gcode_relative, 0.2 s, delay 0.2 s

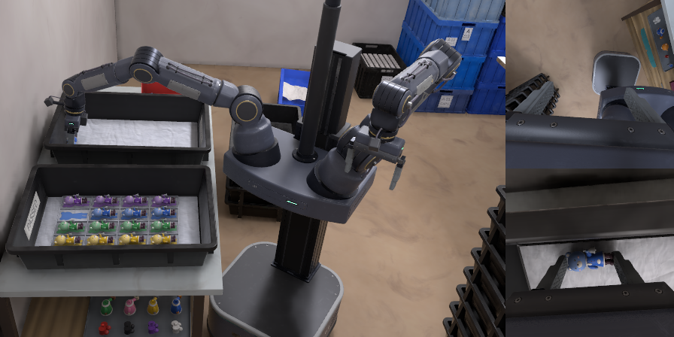R 283 -775 32, 8 -11 -99, -81 -59 0, 70. L 301 300 376, 0 0 -100, 0 -100 0, 110. Base. Camera 1458 532 1184, -73 -35 -59, -50 86 9

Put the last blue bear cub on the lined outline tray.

T1 G91 G1 X14.7 Y14.1 Z43.0 A0.5 B0.2 C-5.5 S62.5
